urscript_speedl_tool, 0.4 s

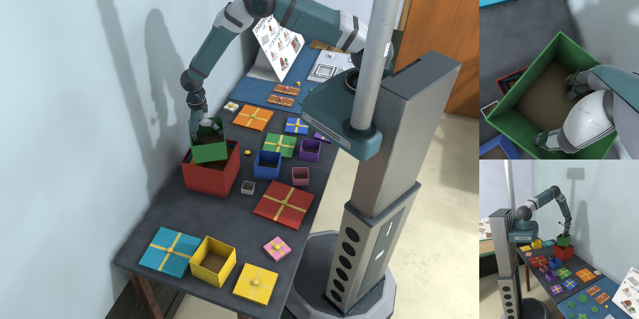R -132 986 1095, 66 75 4, -75 66 -8, 83, tips 18 18 126, 23 124 115, 4 109 125. Base. Camera 1213, -3 71 70, 100 4 0

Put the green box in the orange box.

speedl(in_tool([-0.019, -0.005, -0.004, 0.13, -0.34, -0.54]), a=5)
rq_move(11)
set_thumb([0.000, 0.000, 0.000])
set_index([0.000, 0.000, 0.000])
set_middle([0.000, 0.000, 0.000])
set_base([0.000, 0.000, 0.000])
